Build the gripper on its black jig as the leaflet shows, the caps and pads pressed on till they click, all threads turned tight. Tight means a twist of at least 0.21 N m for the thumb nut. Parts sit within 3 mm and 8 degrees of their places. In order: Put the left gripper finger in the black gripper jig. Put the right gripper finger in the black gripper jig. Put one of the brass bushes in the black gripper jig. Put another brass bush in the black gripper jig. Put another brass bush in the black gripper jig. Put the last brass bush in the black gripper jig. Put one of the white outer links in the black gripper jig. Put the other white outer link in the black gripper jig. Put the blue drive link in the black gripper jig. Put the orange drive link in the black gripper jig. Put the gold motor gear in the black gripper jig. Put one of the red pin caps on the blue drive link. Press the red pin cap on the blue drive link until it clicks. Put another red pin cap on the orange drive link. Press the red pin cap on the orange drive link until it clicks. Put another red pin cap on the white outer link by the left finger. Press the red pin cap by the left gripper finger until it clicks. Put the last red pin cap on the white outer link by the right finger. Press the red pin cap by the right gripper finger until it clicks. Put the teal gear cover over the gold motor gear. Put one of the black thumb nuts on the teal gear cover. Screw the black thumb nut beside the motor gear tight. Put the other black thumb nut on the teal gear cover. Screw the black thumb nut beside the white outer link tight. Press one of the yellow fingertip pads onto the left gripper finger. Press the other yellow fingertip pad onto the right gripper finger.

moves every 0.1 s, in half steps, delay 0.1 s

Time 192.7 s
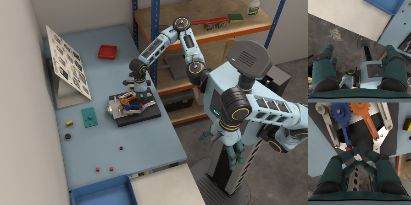C549 R491819536510600499515500599001t518491630i519508631m481508631r481491630e543740581 L557709383500600500435500576112t519566631i519434631m481434631r481566631e622692399

R447506628503596501500t500491501i500510501m500510501r500490501e523498503
R442510639503588501500t500494500i500507500m500507500r500494500e511506503
R441514645503578501500t500492500i500508500m500508500r500492500e497510502
R440518643501568502500
R448522629503556501500
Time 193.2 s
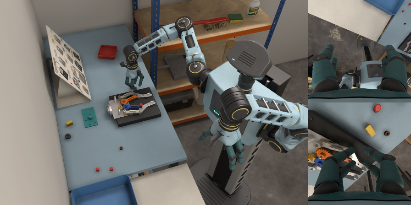C549 R478821563508599494569499573023t518480631i519519631m481519631r481481631e545741582 L557709383500600500435500576112t519566631i519434631m481434631r481566631e622692399

R457524608503544501500
R469526577503530501500
R482524549503518501500
R491516525
hold
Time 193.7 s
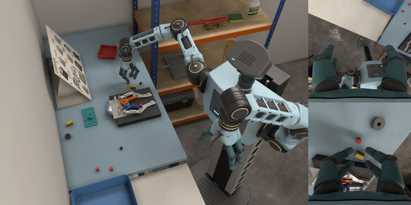C549 R472826578507599493583498556026t518479631i519521631m481521631r481479631e539743581 L557709383500600500435500576112t519566631i519434631m481434631r481566631e622692398

hold
R503500501501500502500
hold
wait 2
R503504498499500503500
R503510496497500504500
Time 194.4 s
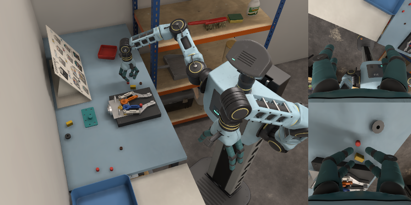C549 R472827579507600493583498556026t518479631i519521631m481521631r481479631e540743581 L557709383500600500435500576112t519566631i519434631m481434631r481566631e622692398

R502522495
R501534493499500503500
R501542493
R501546493e487516498
R503540496
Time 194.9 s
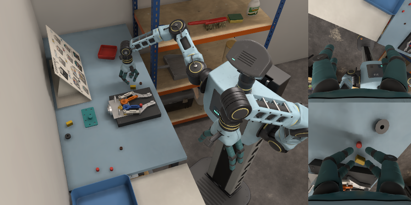C549 R471833578505600492583500556026t518479631i519521631m481521631r481479631e538745581 L557709383500600500435500576112t519566631i519434631m481434631r481566631e622692398

R503532498t500505500i500494500m500495500r500505500
R503520498
R502512499501500502500t500505500i500494500m500495500r500505500
Rt500505500i500495500m500495500r500505500
Rt500505500m500495500r500505500
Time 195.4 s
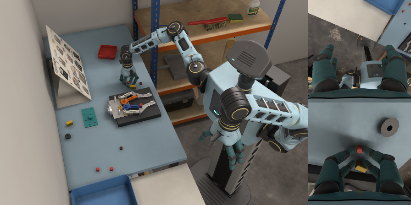C549 R471838577505600492583500556015t518484631i519515631m481516631r481484631e536746580 L557709383500600500435500576112t519566631i519434631m481434631r481566631e622692399

Rt500503499i500494498m500496499r500504499
Rt500505497i500489495m500493496r500507496
Rt500507496i500485493m500490495r500510495
Ri500487494
Rt500509497i500487495m500494498r500506498
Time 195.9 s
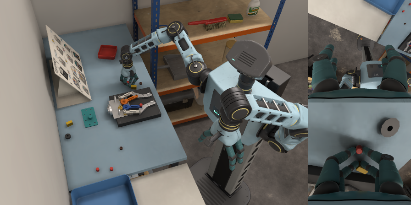C549 R471838578504600493583500556011t518486630i519513630m481506628r481494628e536746580 L557709383500600500435500576112t519566631i519434631m481434631r481566631e622692399

hold
hold
R502494499
R502486499
R503470498
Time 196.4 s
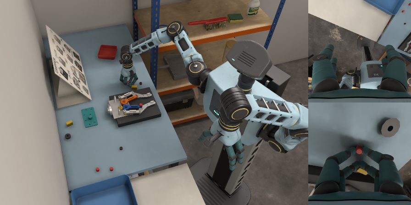C549 R471838577504600493583500556011t518486630i519513631m481506628r481494628e536746580 L557709383500600500435500576112t519566631i519434631m481434631r481566631e622692399

R508454493
R522438465500492500500
R538428433500480500500e545474507
R554430404501454497500e547474506
R559440392499428498500
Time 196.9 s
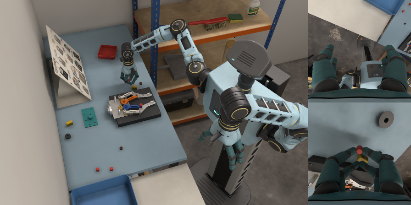C549 R475828571504600493580500561011t518486630i519513631m481506628r481494628e543742581 L557709383500600500435500576112t519566631i519434631m481434631r481566631e622692398

R556456398499410498500
R548468409499400498500
R541478425499396498500e504496500
R535486435499396498500e501502502
R531494449499406498500
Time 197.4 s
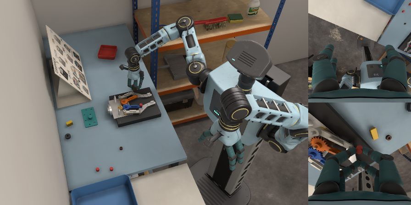C549 R484820553508600498529499596011t518486630i519513631m481506628r481494628e547739581 L557709383500600500435500576112t519566631i519434631m481434631r481566631e622692399

R525498459499420498500
R519504469499440498500
R513506479500460500500
R508506489498478501500
hold
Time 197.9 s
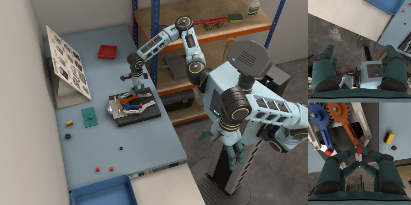C549 R488821546509600502483499598011t518486630i519513631m481506628r481494628e545739581 L557709383500600500435500576112t519566631i519434631m481434631r481566631e622692399

hold
hold
R504498500500500500500
hold
hold
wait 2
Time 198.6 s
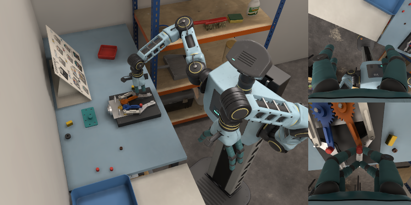C549 R488821546509600502480500598011t518486630i519513631m481506628r481494628e546739581 L557709383500600500435500576112t519566631i519434631m481434631r481566631e622692399

R502502499
R502504499500498500500
R502508499
R502510499
R502510499
R502510499
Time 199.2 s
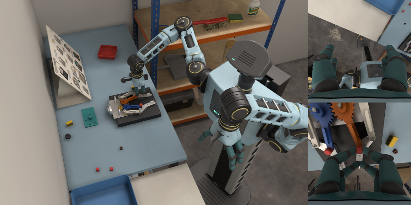C549 R488823545509600502479500598011t518486630i519513631m481506628r481494628e544740581 L557709383500600500435500576112t519566631i519434631m481434631r481566631e622692399

R502510499
R503510501
R503508501
hold
hold
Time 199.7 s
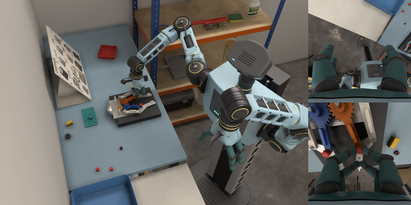C549 R488825546509600502479500598010t518486630i519513631m481506628r481494628e544740581 L557709383500600500435500576112t519566631i519434631m481434631r481566631e622692399

hold
Rt500506498i500490496m500497498r500503498
R503498498t500502500i500496499m500499500r500501500
R503490498t500499500i500501500m500501500r500499500
R503482498t500497500i500503500m500503500r500497500
R503476498t500497500i500503500m500503500r500496500
R504474500m500503500r500497500
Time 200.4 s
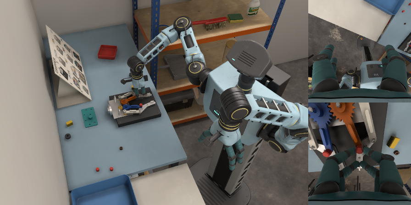C549 R488823545509600502479500598015t518484631i519516631m481508628r481492628e544739581 L557709383500600500435500576112t519566631i519434631m481434631r481566631e622692399

Ri500502500m500505501r500495501
Rm500506502r500494502
Rt500499500m500506502r500494502
Rt500504500i500495500m500499502r500501502
Rr500502501
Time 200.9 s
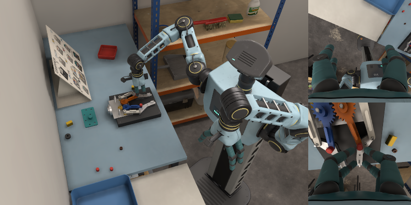C549 R488821545509600502479500598019t518482631i519518631m481515630r481485630e545739581 L557709383500600500435500576112t519566631i519434631m481434631r481566631e622692399

Rt500504500i500495500r500503501
Rt500504500i500495500m500495500r500504500
Rt500504500i500495500m500495500r500505500
R502498499t500504500i500495500m500495500r500505500
Rt500505500i500495500m500495500r500505500
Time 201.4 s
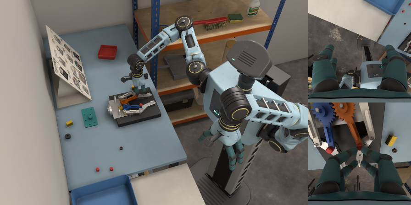C549 R488821545509600502479500598004t518489631i519510631m481509631r481490631e545739581 L557709383500600500435500576112t519566631i519434631m481434631r481566631e622692399

Rt500505500i500495500m500496500r500505500
Rt500505500
Rt500505498i500492496m500491496r500509496
Rt500504498i500493497m500492497r500507497
R503502501i500493497r500507497
R503508501e498508501
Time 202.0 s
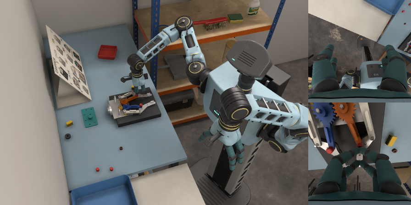C549 R488821545509600502479500598000t518494631i519506631m481506632r481494631e545739581 L557709383500600500435500576112t519566631i519434631m481434631r481566631e622692399

R503510501
R503514498t500506498i500490496m500489496r500510496
R503516498
hold
R502516499m500490495
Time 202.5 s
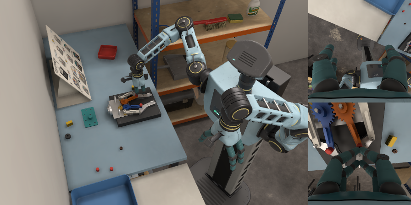C549 R488821545508600502479500598000t518494631i519507631m481505632r481493632e545740581 L558709383500600500435500576112t519566631i519434631m481434631r481566631e622692399

R503516501501500497500
hold
hold
hold
R503510501
R502502499
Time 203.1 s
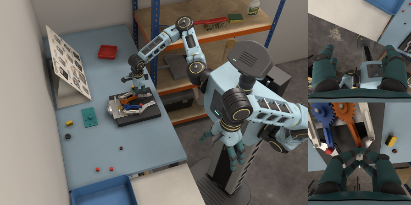C549 R488822545507600502479499598000t518494631i519507631m481505632r481493632e545740581 L558709383500600500435500576112t519566631i519434631m481434631r481566631e622692399

R501488497
R499470489498500497500
R489450460499498498500t500503498i500493496m500494496r500507496
R482438426t500498499i500500498m500501498r500501498
R472444388500494500500t500495500i500505499m500506499r500495499e418526484
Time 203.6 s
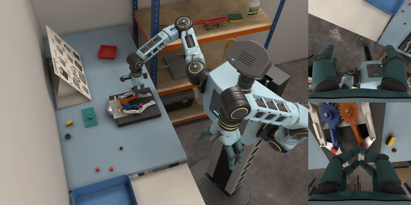C549 R486816541508600502479500598000t518493631i519506631m481506631r481493631e543740581 L557709383500600500435500576112t519566631i519434631m481434631r481566631e622692399

R463456363499490498500t500495500i500506500m500506500
R457470348499486498500t500494500i500506500m500506500r500494500
R456480342499480498500t500494500i500506500m500506500r500494500
R458488338500474500500
R460494337498468501500t500496500i500505500m500505500r500495500
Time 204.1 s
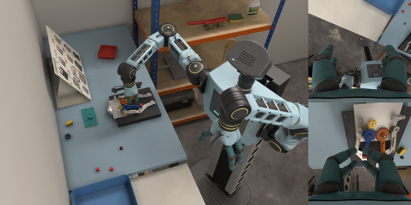C549 R478809512510599503469500595013t518485631i519514631m481514631r481486631e518749572 L557709383500600500435500576112t519566631i519434631m481434631r481566631e622692399

R460498337498460501500
R460504337498454501500t500496500i500504500m500504500r500496500
R458510338498446501500m500503500
R458514338498438501500t500497500i500503500m500503500r500497500e419546350
R459520340497430502500
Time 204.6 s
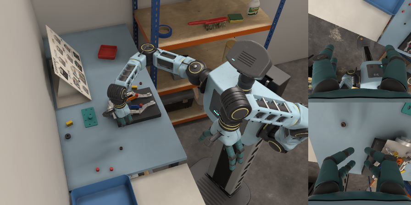C549 R469811479510599506440501580023t518480631i519519631m481520631r481481631e496761546 L557709383500600500435500576112t519566631i519434631m481434631r481566631e623692399

R459526340497424504500
R462536345497420504500
R464546353497418504500
R470556375497424504500
R475562402497436504500
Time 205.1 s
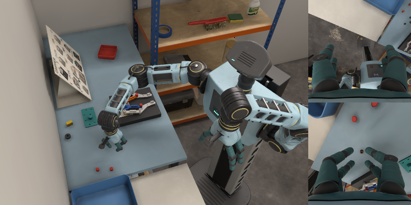C549 R461818449507599509408503539025t518479631i519521631m481521631r481479631e489766514 L557709383500600500435500576112t519566631i519434631m481434631r481566631e623692399

R483556436497456504500
R490544465497472504500
R494528485
hold
hold
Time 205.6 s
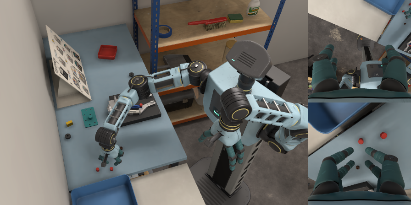C549 R459827440504600509402502519025t518479631i519521631m481521631r481479631e491769504 L557709383500600500435500576112t519566631i519434631m481434631r481566631e623692399

hold
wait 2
R501504502499500503500
R501510502500500504500
R501524502
R500534500
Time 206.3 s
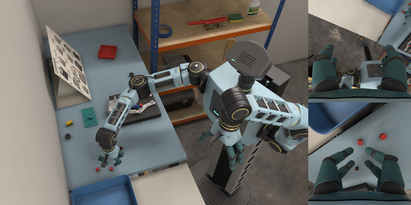C549 R458828440502600509402501519025t518479631i519521631m481521631r481479631e491769505 L557709383500600500435500576112t519566631i519434631m481434631r481566631e623692399

R500544500
R500544500
R500540500
R501532502t500505500i500496500m500495500r500504500
R501522502t500510500
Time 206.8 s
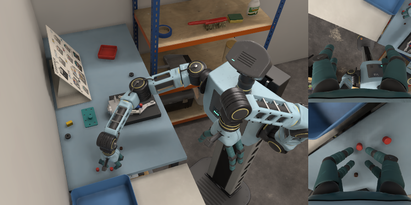C549 R458836440502600509402500519025t518479631i519521631m481521631r481479631e492772503 L557709383500600500435500576112t519566631i519434631m481434631r481566631e623692399

R501514502t500504500i500496500m500495500r500504500
Rt500505500i500496500m500495500r500504500
Ri500496500m500495500r500504500
Rt500501500i500501500r500504500
Rt500502499i500496499m500497499r500503499
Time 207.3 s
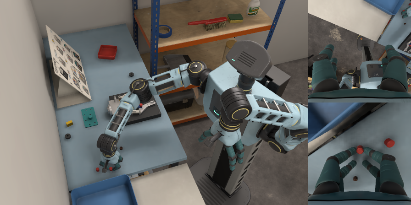C549 R458839440502600509402500519013t518487631i519516631m481513631r481486631e492773503 L558709383500600500435500576112t519566631i519434631m481434631r481566631e623692399

Rt500505498i500491497m500494497r500506497
Rt500508497i500486495m500489495r500510495
Rm500491496
Rt500508497i500487495m500494497r500507498
R503496501
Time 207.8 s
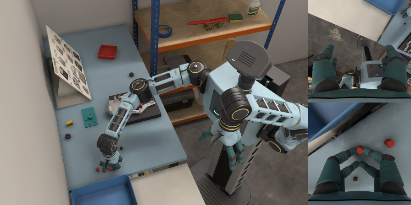C549 R458839440502600509402500519011t518487631i519515631m481506628r481493628e492773503 L557709383500600500435500576112t519566631i519434631m481434631r481566631e623692399

R503492501t500508497
R505482504
R507468508501502502500
R517456530501510502500
R531448565500522500500
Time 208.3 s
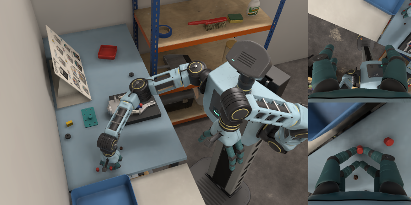C549 R458836441501600509402500519011t518488630i519515631m481506628r481494628e491772506 L557709383500600500435500576112t519566631i519434631m481434631r481566631e623692399

R546448600500534500500
R559452627500544500500
R566458639499548498500
R567464646501550497500
R570468646501550497500
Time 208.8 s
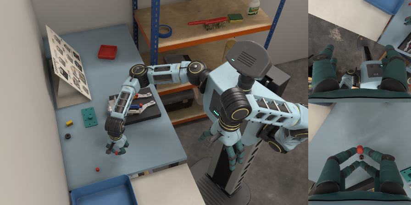C549 R467826462502600507410499543011t518488630i519515631m481506628r481494628e492767533 L557709383500600500435500576112t519566631i519434631m481434631r481566631e623692399

R570472646501550497500
R572474646501550497500
R571476648503550496500
R573480647503550496500
R572484646503550496500
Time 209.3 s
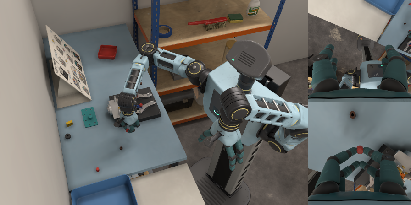C549 R481821491504600505429499571011t518488630i519515631m481506628r481494628e506756562 L557709383500600500435500576112t519566631i519434631m481434631r481566631e622692399

R568488634501548497500e620426593
R559494618501542497500
R546500591501534497500
R533508564501524497500
R520508539
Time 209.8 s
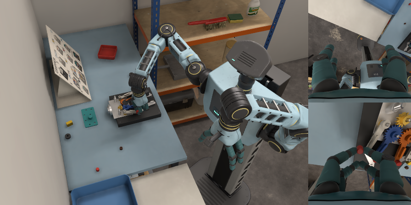C549 R492820515507600504453500588011t518488630i519515631m481506628r481494628e527743576 L558709383500600500435500576112t519566631i519434631m481434631r481566631e622692399

R512506521
hold
R504500503500502500500
hold
hold
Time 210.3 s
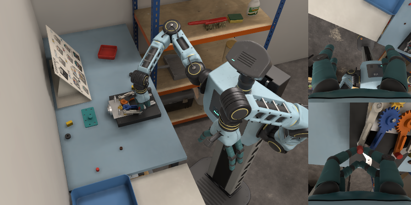C549 R493821518507600504456500590011t518488630i519515631m481506628r481494628e530742577 L557709383500600500435500576112t519566631i519434631m481434631r481566631e622692399

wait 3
R503500501
R501502502502500499500
R501504502
R501506502
R503508501
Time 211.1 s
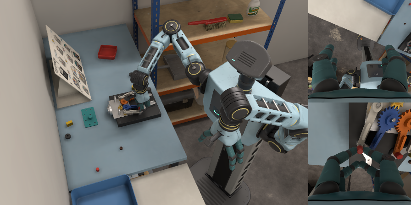C549 R493822519508600504457500590011t518488630i519515631m481506628r481494628e529742577 L557709383500600500435500576112t519566631i519434631m481434631r481566631e622692399

R503508501
R503510501
R503510501
R503512501
hold
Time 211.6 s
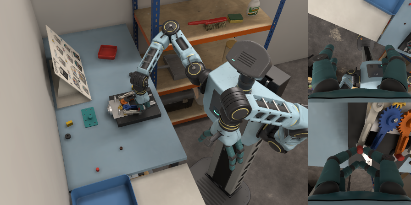C549 R493824519508600504457500590011t518488630i519515631m481506628r481494628e528742576 L557709383500600500435500576112t519566631i519434631m481434631r481566631e622692399

R502506499
hold
hold
hold
Rt500504499i500493498m500497499r500502499
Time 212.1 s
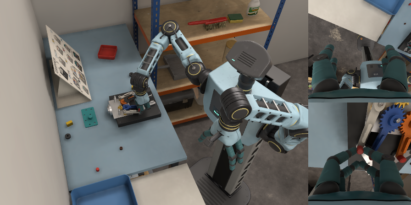C549 R493825519508600504457500590010t518488630i519515631m481506628r481494628e528743576 L557709383500600500435500576112t519566631i519434631m481434631r481566631e622692399

R503498501t500500501i500501500m500499500r500499500
R503490501t500498500i500502500m500502500r500498500
R503482501t500496499i500504500m500504500r500496500
R503476501i500503500m500504500
R503474501m500505501r500495501
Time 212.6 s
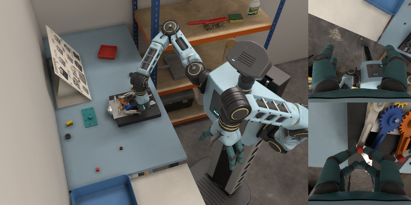C549 R493824519508600504457500590017t518485630i519518631m481509628r481491629e529742577 L557709383500600500435500576112t519566631i519434631m481434631r481566631e622692399

R503480501t500498501i500499500m500506502r500494502
Ri500499500m500506502r500494502
Rm500505501r500495501
Rt500505500i500496500m500498501r500503501
Rm500497501r500503501
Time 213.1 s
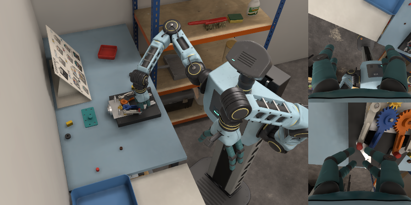C549 R493821519508600504457500590019t518482631i519518631m481516630r481484630e529742577 L557709383500600500435500576112t519566631i519434631m481434631r481566631e622692399

Rt500505500i500496500r500504501
R503498501498500501500t500505500i500496500m500496500r500505500
Rt500505500i500496500m500495500r500505500
Rt500505500i500496500m500495500r500506500
Rt500505500i500496500m500495500r500505500
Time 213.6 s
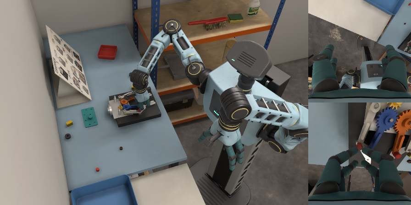C549 R493821519508600504457500590005t518491631i519512631m481510631r481490631e530741577 L557709383500600500435500576112t519566631i519434631m481434631r481566631e622692399

Rt500504500i500496500m500495500r500505500
R502500499i500496500
R502504499i500495500
R502508499t500503499i500496499m500495498r500506498
R504512500t500505498i500495498m500493497r500508497
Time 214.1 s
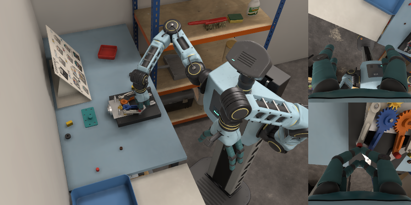C549 R493821519508600504457500590000t518494632i519508632m481507632r481493632e530742577 L557709383500600500435500576112t519566631i519434631m481434631r481566631e622692399

R503514501t500507497i500492496m500490495r500511495
R503514501
R501514502
R502514503
hold
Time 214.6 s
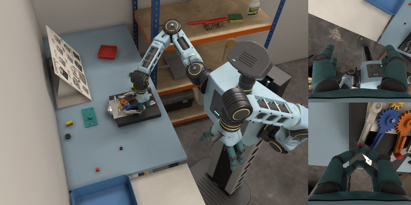C549 R493822519507600503457500590000t518495631i519508631m481506631r481495632e529741577 L558709383500600500435500576112t519566631i519434631m481434631r481566631e622692399

hold
R502508503
R502502503503502496500
R499490503503512496500
R497480499501524497500
R496478493501548497500
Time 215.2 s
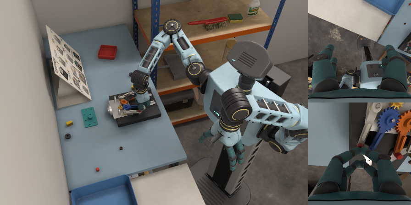C549 R493821519508600504459500591000t518495631i519507631m481506631r481495632e530742577 L557710383500600500435500576112t519566631i519434631m481434631r481566631e622693399

R494482485502572499500e491510500
R487490473502590499500t500503499i500494498m500493497r500507497e475518491
R478496460502598499500t500498499i500499499m500500498r500500498e463524486
R466500443502600499500t500494500i500502500m500504499r500495499
R455500427501602497500t500494500i500503500m500504500r500495500
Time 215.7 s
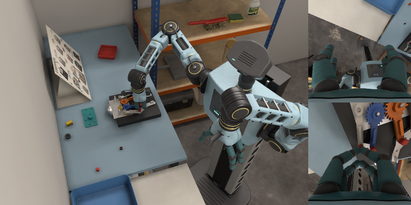C549 R490819514510600500511499599000t518494631i519508631m481507631r481494631e525745575 L557709383500600500435500576112t519566631i519434631m481434631r481566631e622692399

R444500408499602498500t500495500i500504500m500505500r500495500
R434502390498600497500t500495500i500506500m500506500r500494500
R427502376496596497500t500496500m500504500
R421504366496592497500t500495500i500505500m500505500r500495500
R419506362496586497500
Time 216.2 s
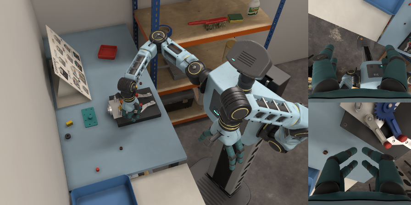C549 R477819494510599493571498570012t518486631i519514631m481514631r481486631e507755562 L557709383500600500435500576112t519566631i519434631m481434631r481566631e622692399

R417506359496578500500t500496500i500504500m500504500r500496500
R417506359496572500500r500497500e430544379
R417506359494566501500t500497500i500504500m500504500r500496500e441536373
R417506359495562503500e452532364
R418510360493558504500t500498500e463530358
